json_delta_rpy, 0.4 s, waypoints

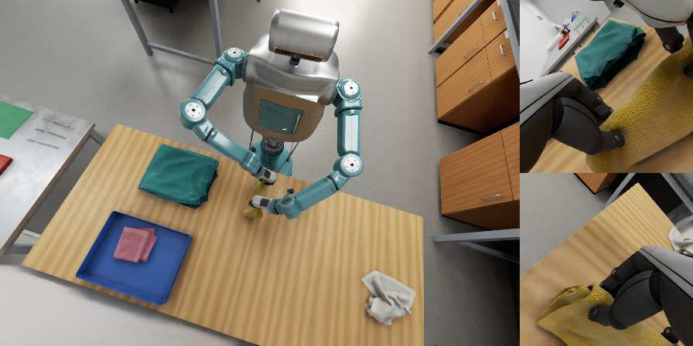R 404 21 920, 0 -12 -99, -1 99 -12, 9, tips 15 29 125, 21 53 126, 4 53 126. L 533 21 920, 0 -11 -99, 0 99 -11, 10, tips 15 -30 126, 22 -54 126, 5 -55 126. Base. Camera 754 21 1887, -37 -3 -93, -28 96 7

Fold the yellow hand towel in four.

{"right": {"position": {"x": -0.4, "y": 23.8, "z": -5.0}, "rotation": {"roll": -1.7, "pitch": 0.2, "yaw": -0.3}, "grip": 0.00, "thumb": {"thumb_x": 0.8, "thumb_y": 5.4, "thumb_z": -1.1}, "index": {"index_x": -0.5, "index_y": -4.0, "index_z": -1.3}, "middle": {"middle_x": 0.8, "middle_y": -1.7, "middle_z": -1.6}}, "left": {"position": {"x": -0.1, "y": 23.9, "z": -6.3}, "rotation": {"roll": -2.2, "pitch": 0.1, "yaw": 0.0}, "grip": 0.00, "thumb": {"thumb_x": -0.1, "thumb_y": -5.3, "thumb_z": -1.1}, "index": {"index_x": -0.4, "index_y": 3.3, "index_z": -1.1}, "middle": {"middle_x": 0.1, "middle_y": 2.3, "middle_z": -1.0}}, "base": {"forward": -0.4, "left": 0.0, "turn_left": 0.0}}
